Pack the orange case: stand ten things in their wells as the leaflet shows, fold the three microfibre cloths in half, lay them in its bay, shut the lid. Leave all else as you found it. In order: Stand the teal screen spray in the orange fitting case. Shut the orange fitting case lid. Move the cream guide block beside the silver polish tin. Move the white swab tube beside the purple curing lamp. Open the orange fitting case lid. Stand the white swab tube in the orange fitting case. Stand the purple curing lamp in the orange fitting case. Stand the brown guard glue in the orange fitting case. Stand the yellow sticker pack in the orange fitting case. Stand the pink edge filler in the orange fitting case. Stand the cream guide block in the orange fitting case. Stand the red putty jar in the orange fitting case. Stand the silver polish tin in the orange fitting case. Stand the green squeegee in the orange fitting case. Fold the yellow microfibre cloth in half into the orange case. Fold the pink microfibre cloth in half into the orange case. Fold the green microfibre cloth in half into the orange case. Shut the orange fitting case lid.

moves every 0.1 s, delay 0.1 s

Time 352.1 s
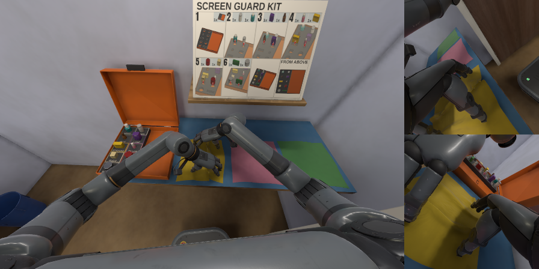C551 R507649352495599509400495504096t516487622i529606623m506607624r482607621e585608279 L504648316497600505400496504096t517513622i529394623m506393625r482393621e411606268 E495550

R501508501 L501509500
R501506501 L501507500
R501505501 L501505500
L501503500
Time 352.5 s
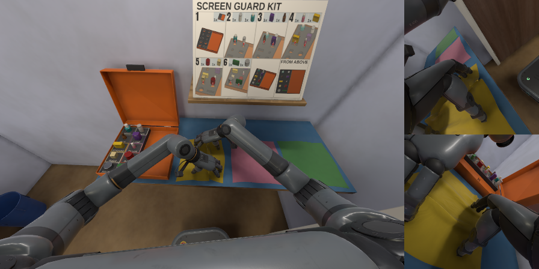C551 R507652353495599509400495504096t517487622i529606623m506607624r482607621e585608279 L505651316497600505400497504096t517513622i529394623m506394625r482393621e412607268 E495550

R501502500 L500503500
Rt501500500 Lm500499500
R502502500 L502503500
R503502500 L504503500
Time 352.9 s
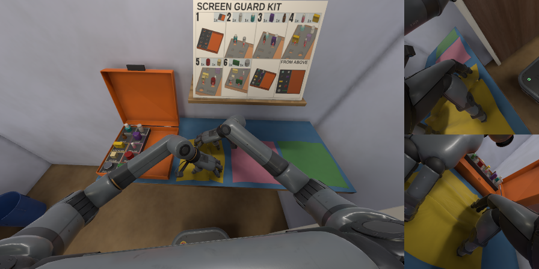C551 R507652353496599509400495504096t516487622i529606623m506607624r482607621e585608279 L505652316498600505400498504096t517513622i529394623m506395624r482393621e412607268 E495550

R506502500 L505503500m500498500
R507502500 L506503500m500496500
R508502500 L508503500m500494500
R509502500 L509503500m500491499
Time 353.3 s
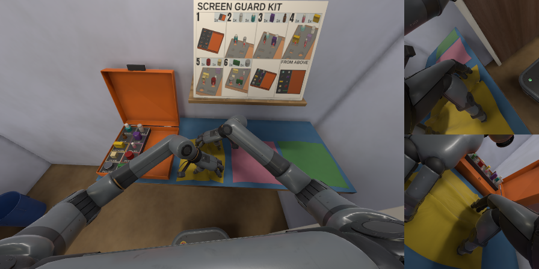C550 R509652353496599509400495504096t517489622i529606623m506607624r482607621e587608278 L508651316498600505400498504096t517513622i529394623m506399625r482393621e414607269 E495550

R510502500t501497499 L509503500m500490499
R510502500 L509503499m500489499
R509502500 L509503499m500489499
R509502500t501497498 L508503499
